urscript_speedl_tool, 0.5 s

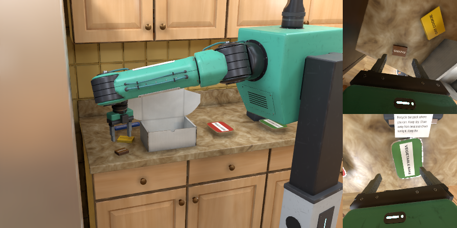R 537 615 1736, -1 100 0, 93 1 37, 110. L -220 626 1432, 0 100 1, 77 -1 63, 73. Base. Camera 710, 0 34 94, 100 -1 0

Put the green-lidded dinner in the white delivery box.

speedl(in_tool([0.024, 0.055, 0.001, -0.02, 0.01, -0.01]), a=5) # right
rq_move(0) # right
speedl(in_tool([0.000, 0.000, 0.000, 0.00, 0.00, 0.00]), a=5) # left
rq_move(86) # left
set_base([0.000, 0.000, 0.000])
